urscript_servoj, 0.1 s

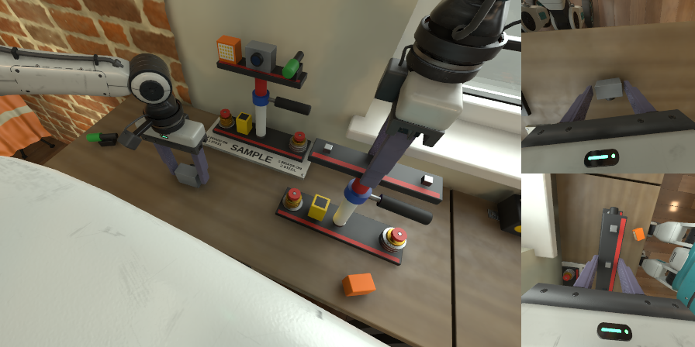R joints 100 16 -84 94 -80 97 -13, 420 -16 218, 0 1 -100, -100 -4 0, 46. L joints 93 77 -110 120 82 -74 -128, 360 355 34, 0 0 -100, -15 99 0, 74. Torso joints 315. Base. Head 28 54. Camera 134 34 514, 52 28 -81, 47 -88 0
servoj([1.7424, 0.2768, -1.4679, 1.6484, -1.3891, 1.6979, -0.2205]) # right
rq_move(164) # right
servoj([1.6173, 1.3469, -1.9242, 2.0858, 1.4269, -1.2991, -2.2360]) # left
rq_move(107) # left
set_torso([0.315])
set_base([0.000, 0.000, 0.0000])
set_head([0.4871, 0.9426])

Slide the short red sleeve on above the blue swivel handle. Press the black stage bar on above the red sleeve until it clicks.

servoj([1.7391, 0.2745, -1.4706, 1.6442, -1.3862, 1.7003, -0.2225]) # right
rq_move(140) # right
servoj([1.6036, 1.3404, -1.9291, 2.0759, 1.4176, -1.2833, -2.2277]) # left
rq_move(186) # left
set_base([0.000, 0.000, 0.0001])
